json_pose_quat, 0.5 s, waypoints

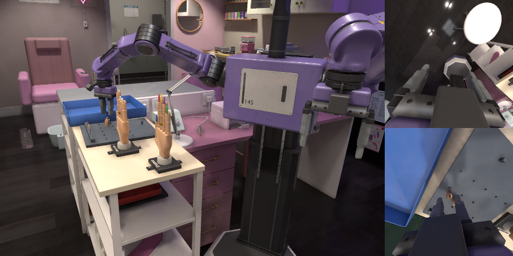R 216 -719 77, 0 0 -100, -17 98 0, 29. L 504 248 245, 0 0 -100, 0 -100 0, 94. Base. Camera 1115 268 475, -81 -47 -35, -51 86 2
{"right": {"position": [0.216, -0.719, 0.077], "rotation": [0.000, 0.087, -0.996, 0.000], "gripper": 0.029}, "left": {"position": [0.504, 0.248, 0.245], "rotation": [0.000, -1.000, 0.000, 0.000], "gripper": 0.094}, "base": [0.000, 0.000, 0.000]}

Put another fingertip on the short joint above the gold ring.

{"right": {"position": [0.214, -0.719, 0.035], "rotation": [0.000, 0.093, -0.996, 0.001]}, "left": {"position": [0.504, 0.248, 0.244]}}
